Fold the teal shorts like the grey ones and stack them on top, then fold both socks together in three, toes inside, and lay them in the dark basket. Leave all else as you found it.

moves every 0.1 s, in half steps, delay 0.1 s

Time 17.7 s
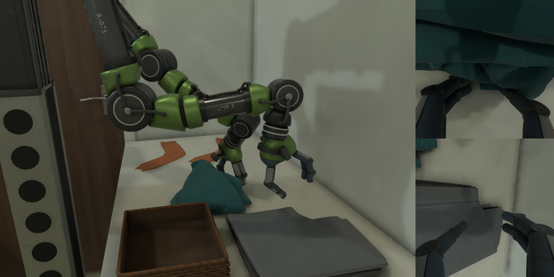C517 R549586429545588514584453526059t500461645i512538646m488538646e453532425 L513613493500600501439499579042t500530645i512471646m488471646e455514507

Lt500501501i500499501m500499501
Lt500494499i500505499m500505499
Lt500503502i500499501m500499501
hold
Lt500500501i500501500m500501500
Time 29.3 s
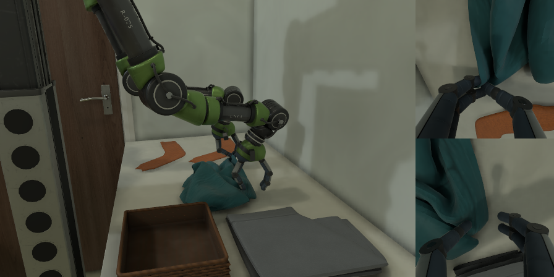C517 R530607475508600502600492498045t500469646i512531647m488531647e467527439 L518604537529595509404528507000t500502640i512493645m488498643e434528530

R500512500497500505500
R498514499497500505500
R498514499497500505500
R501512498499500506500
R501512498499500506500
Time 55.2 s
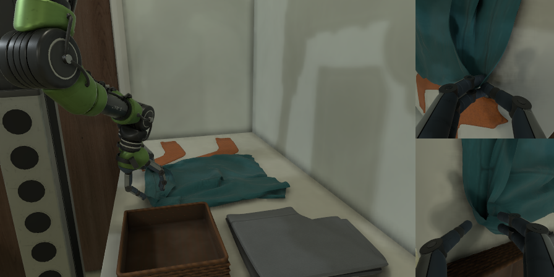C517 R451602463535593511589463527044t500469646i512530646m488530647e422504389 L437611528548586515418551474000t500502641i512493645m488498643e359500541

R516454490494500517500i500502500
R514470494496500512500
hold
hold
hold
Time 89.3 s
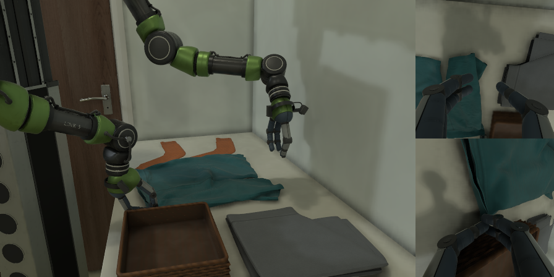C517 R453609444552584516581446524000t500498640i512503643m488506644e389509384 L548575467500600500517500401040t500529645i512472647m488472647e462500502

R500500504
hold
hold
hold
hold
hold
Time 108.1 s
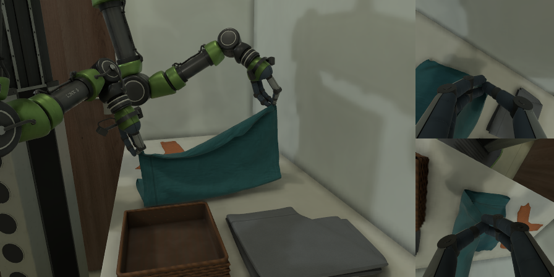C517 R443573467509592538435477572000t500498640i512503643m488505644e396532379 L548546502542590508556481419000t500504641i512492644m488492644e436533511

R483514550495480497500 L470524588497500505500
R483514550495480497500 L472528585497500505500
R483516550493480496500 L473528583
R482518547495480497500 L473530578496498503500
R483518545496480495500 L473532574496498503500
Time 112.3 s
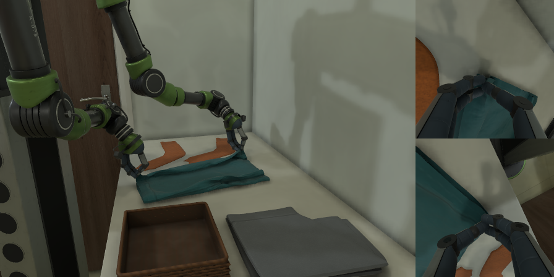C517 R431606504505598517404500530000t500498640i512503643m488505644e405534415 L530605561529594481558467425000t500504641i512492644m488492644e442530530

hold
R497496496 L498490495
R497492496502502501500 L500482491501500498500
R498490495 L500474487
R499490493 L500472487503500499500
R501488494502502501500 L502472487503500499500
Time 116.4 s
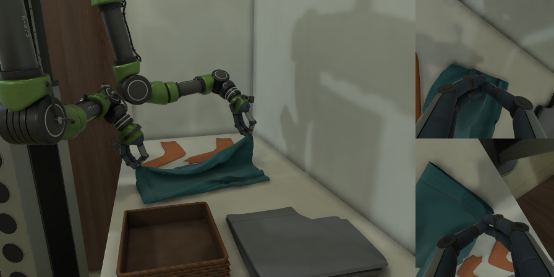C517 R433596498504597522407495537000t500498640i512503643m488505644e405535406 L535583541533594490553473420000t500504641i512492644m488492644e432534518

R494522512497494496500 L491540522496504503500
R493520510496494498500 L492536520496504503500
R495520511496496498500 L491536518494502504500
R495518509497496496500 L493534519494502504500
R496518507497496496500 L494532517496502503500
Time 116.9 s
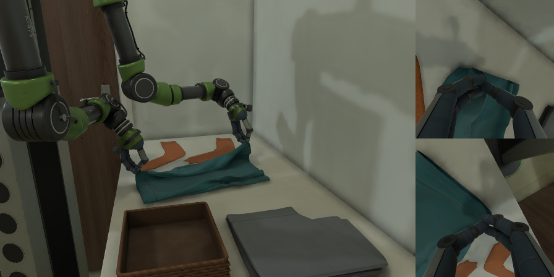C517 R432601501505598520406498533000t500498640i512503643m488505644e405534410 L533592547530594485551471419000t500504641i512492644m488492644e436533522

R495518506497496496500 L494530512496504503500
R495516506496496498500 L495528511496504503500
R495516506496496498500 L495526511
R495514504 L495526509496502503500
R496514503499496497500 L495524509496502503500
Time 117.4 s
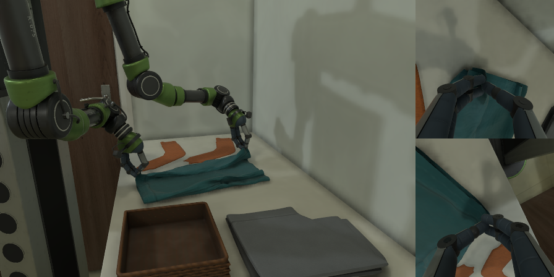C517 R432605503507598517405501530000t500498640i512503643m488505644e405534414 L532599550528594481550469419000t500504641i512492644m488492644e440531526

R496512503 L496522507
R496512503499498497500 L495522504497502501500
R496512503496498498500 L495520504497502501500
R496510503 L495520504497502501500
R496510503498498499500 L496518503496502503500
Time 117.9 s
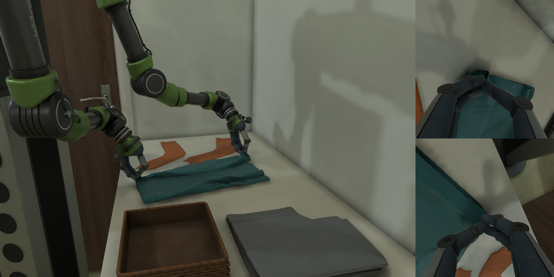C517 R431608503508598516404503528000t500498640i512503643m488505644e405534415 L532605552526594478549468419000t500504641i512492644m488492644e443530529

R496510503498498499500 L498516504
L499510502
hold
hold
hold
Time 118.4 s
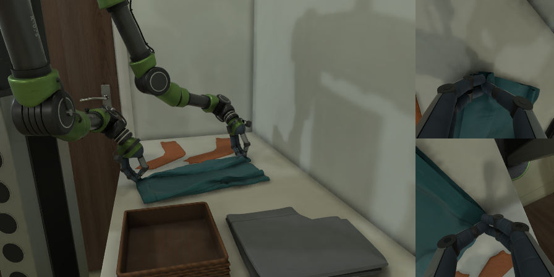C517 R431610504508599515404504527000t500498640i512503643m488505644e405533417 L532609553525594476549467419000t500504641i512492644m488492644e446528531

hold
hold
R499500497
hold
hold
R500500496501498498500 L498498499
R501500494 L497498501
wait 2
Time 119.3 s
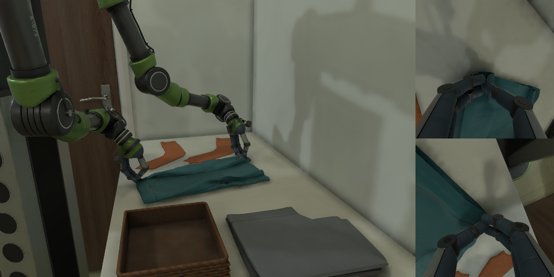C517 R431610504508598515404504526000t500498640i512503643m488505644e405534416 L532609553525594477549467419000t500504641i512492644m488492644e446528531

hold
R498494495502502501500 L499488493
R501486489504504502500 L503476486503500499500
R501478485505508503500 L504468479504500497500
R504476484505508503500 L504464475505498498500
R503474481505508503500 L506460471504498497500
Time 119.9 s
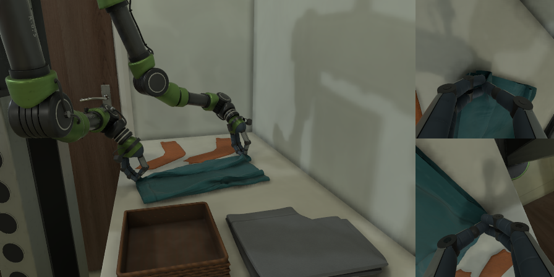C517 R432608502508598517404503528000t500498640i512503643m488505644e405534414 L532606551525594478549468419000t500504641i512492644m488492644e444529529

R506472480505508503500 L506456467504496497500
R505466478507510504500 L508450466506496496500
R507464474507512504500 L508446462506496496500
R507462470509514505500 L512440455507498495500
R508460466509514505500 L511438447507496495500
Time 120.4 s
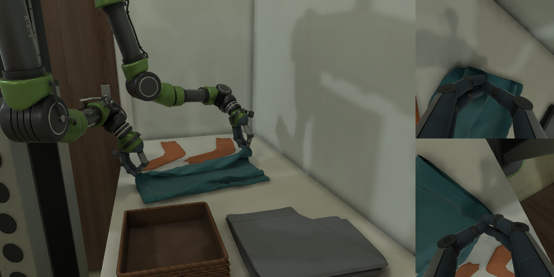C517 R433602498506598521406499535000t500498640i512503643m488505644e405535407 L534596545528594482550470419000t500504641i512492644m488492644e438532523

R510456463511516505500 L514434442507496495500
R509454460511516505500 L515430440509496496500
R512454455510518507500 L518430435509496496500
R513456453511518505500 L517430432510494494500
R512458450511520505500 L517432428508494493500
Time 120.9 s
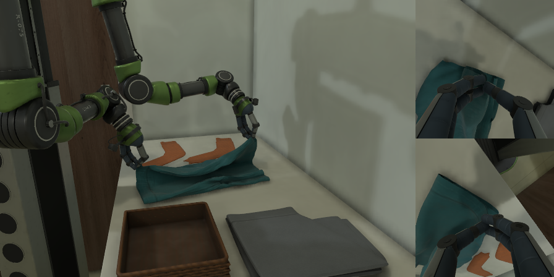C517 R435593491505596527411492545000t500498640i512503643m488505644e404535397 L537583534531594489551473418000t500504641i512492644m488492644e433534517

R511458447511522505500 L518432426506496492500
R512460446509524505500 L518436426506496492500
R514462446507524504500 L520440427506496492500
R515466449507524504500 L519444429506496492500
R514468451507522504500 L520448431506498492500
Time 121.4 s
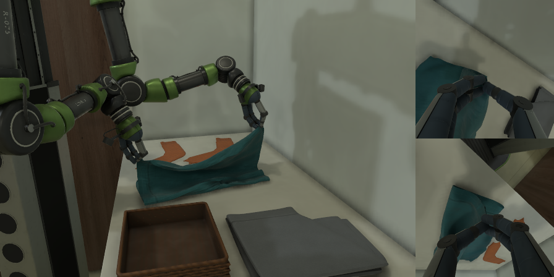C517 R439583479506594534421484559000t500498640i512503643m488505644e401534387 L542568517536593497554476419000t500504641i512492644m488492644e430534513

R511472452507520504500 L517454437505498494500
R510476454505518503500 L515460440505498494500
R510480458503516504500 L512464446505498496500
R510480463504514502500 L512470450505498496500
R508484468504512502500 L511472456505498496500
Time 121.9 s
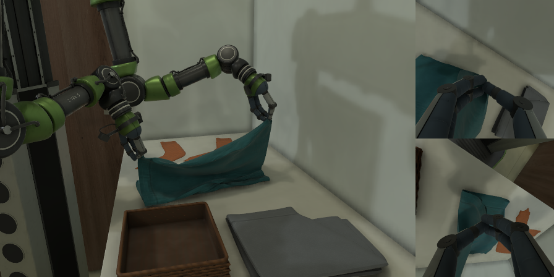C517 R442578469509592537430479569000t500498640i512502643m488505644e397532379 L546559504540592501554478419000t500504641i512492644m488492644e431534511

R507486470504512502500 L508478462
R505488473504510502500 L508480466502498496500
R506488476504508502500 L507482470502498496500
R503492486502506501500 L505486478
hold
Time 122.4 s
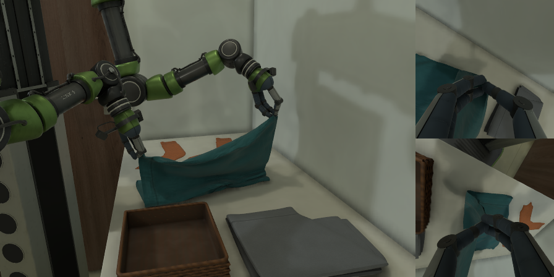C517 R444574462511591539438475574000t500498640i512502643m488505644e393530375 L549553494543590505555478419000t500504641i512492644m488492644e434534510

R498498499
hold
hold
hold
hold
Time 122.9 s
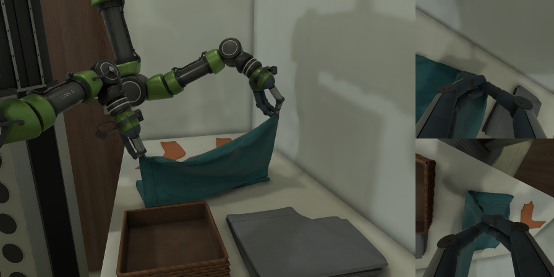C517 R445574461511591539439475575000t500498640i512502643m488505644e392530374 L550552493543590505555478419000t500504641i512492644m488492644e434534510

L497498501
hold
hold
L497498501
hold
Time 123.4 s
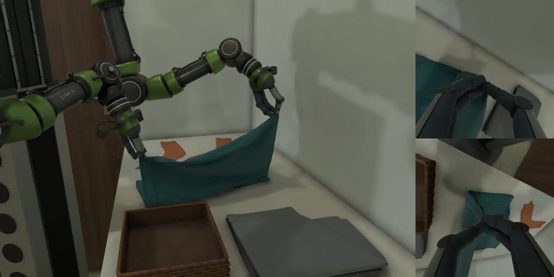C517 R445574461511591539439475575000t500498640i512502643m488505644e392530374 L550552493543590505555478419000t500504641i512492644m488492644e434534510

hold
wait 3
L500498500
R496500498 L504496502
L505496503
R496498500 L505494503
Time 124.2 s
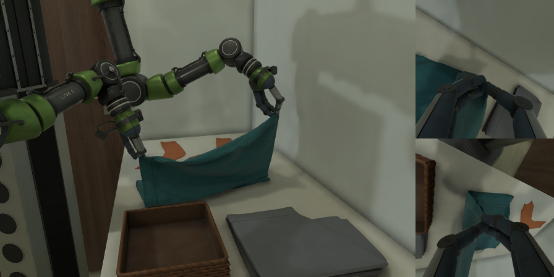C517 R445574461511591539439475575000t500498640i512502643m488505644e392530374 L550552493543590505555478419000t500504641i512492644m488492644e435533510

R496498500 L505494503
L505494503
R496498498 L507494504
L507494504
R496498500 L507494504
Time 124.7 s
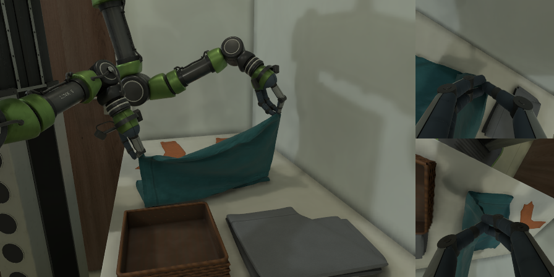C517 R444574461511591539439475575000t500498640i512502643m488505644e392530374 L552551494543590505555478419000t500504641i512492644m488492644e436533510

R496498500 L505496503
L505496503
R496498498 L505494503
L506494501
R496498500 L506494501
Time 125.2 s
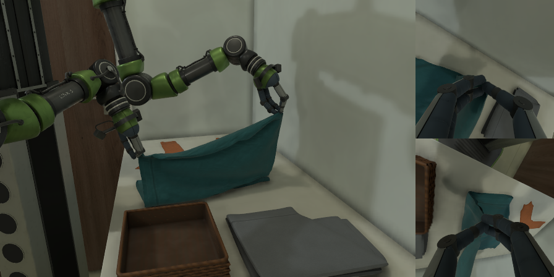C517 R444573461511591539439475575000t500498640i512502643m488505644e392530374 L553551495543590505555478419000t500504641i512492644m488492644e438533510

R496498500 L506494501
R496498500 L505494503
L505494503
R496498500 L505494503
L507494504
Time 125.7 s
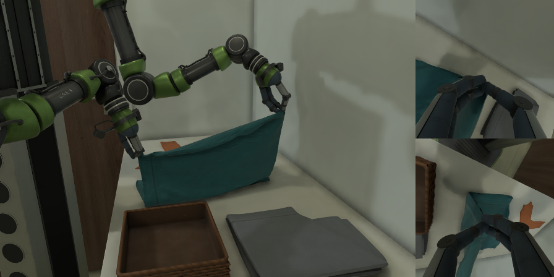C517 R443573461511591539439475575000t500498640i512502643m488505644e393530373 L555550495543590505555478419000t500504641i512492644m488492644e440532510

R494498499 L507494504
L507494504
L505494503
L506494501
R495498497 L506494501
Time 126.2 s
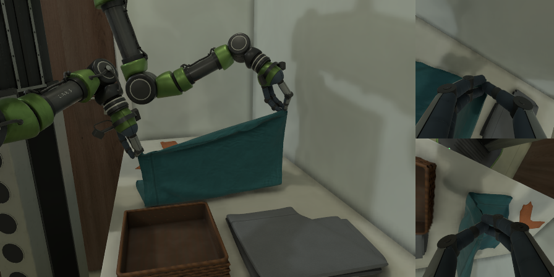C517 R443573461511591539439475575000t500498640i512502643m488505644e393530373 L557549496543590505555478419000t500504641i512492644m488492644e442532510

hold
hold
R497500501 L497498501
hold
hold
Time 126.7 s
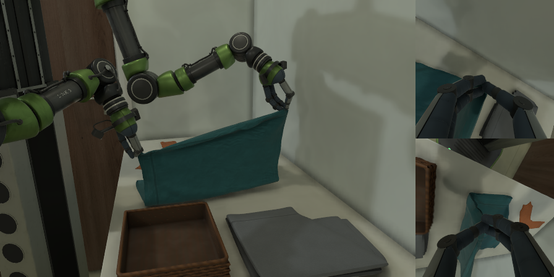C517 R443573460511591539439475575000t500498640i512502643m488505644e393530373 L558548496543590505555478419000t500504641i512492644m488492644e443532510

hold
hold
hold
hold
hold
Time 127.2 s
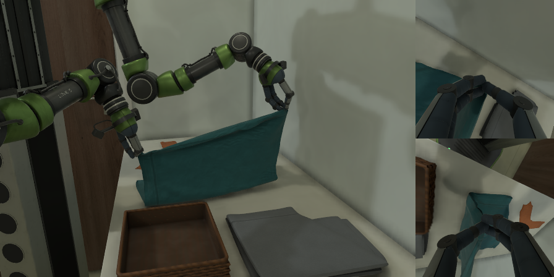C517 R443573461511591539439475575000t500498640i512502643m488505644e393530373 L558548496543590505555478419000t500504641i512492644m488492644e443532510

hold
hold
hold
hold
hold
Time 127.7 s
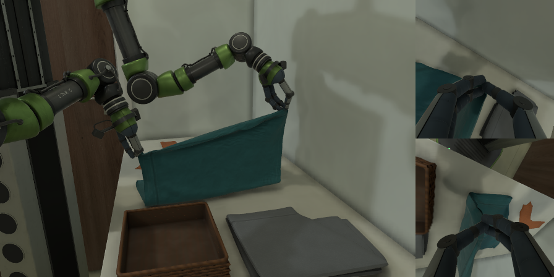C517 R443573461511591539439475575000t500498640i512502643m488505644e393530373 L558548496543590505555478419000t500504641i512492644m488492644e443532510

hold
hold
hold
hold
hold
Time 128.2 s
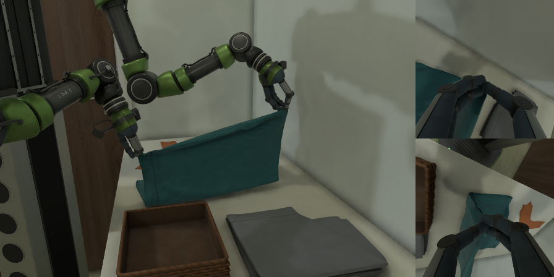C517 R443573461511591539439475575000t500498640i512502643m488505644e393530373 L558548496543590505555478419000t500504641i512492644m488492644e443532510

hold
hold
hold
hold
hold
